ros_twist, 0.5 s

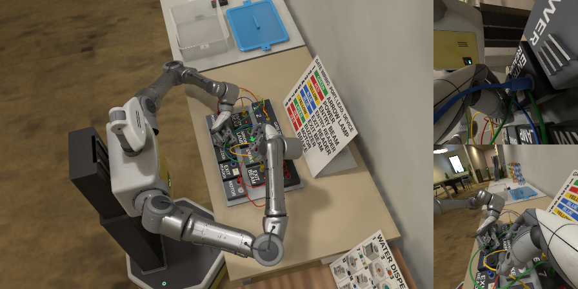R 479 12 1031, -65 27 -71, 38 92 0, 17, tips 16 27 122, 17 75 124, 7 47 80, -11 43 72. L 399 118 872, 24 -73 -64, 94 33 -3, 1, tips 18 -38 122, 19 -61 123, 7 -48 68, -11 -47 60. Base. Camera 319 -890 2399, 2 56 -83, 97 -22 -13

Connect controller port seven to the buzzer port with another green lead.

right_twist: {linear: {x: 0.000, y: 0.000, z: 0.000}, angular: {x: 0.00, y: 0.00, z: 0.00}}
right_gripper: {position: 0.018}
right_thumb: {thumb_x: 0.000, thumb_y: 0.000, thumb_z: 0.000}
right_index: {index_x: 0.000, index_y: 0.000, index_z: 0.000}
right_middle: {middle_x: 0.000, middle_y: 0.000, middle_z: 0.000}
right_ring: {ring_x: 0.000, ring_y: 0.000, ring_z: 0.000}
left_twist: {linear: {x: 0.000, y: 0.001, z: 0.007}, angular: {x: 0.00, y: 0.00, z: 0.00}}
left_gripper: {position: 0.022}
left_thumb: {thumb_x: -0.008, thumb_y: 0.068, thumb_z: 0.018}
left_index: {index_x: -0.012, index_y: -0.071, index_z: 0.022}
left_middle: {middle_x: 0.000, middle_y: 0.002, middle_z: 0.020}
left_ring: {ring_x: 0.000, ring_y: 0.006, ring_z: 0.019}
cmd_vel: {linear: {x: 0.000, y: 0.000}, angular: {z: 0.000}}
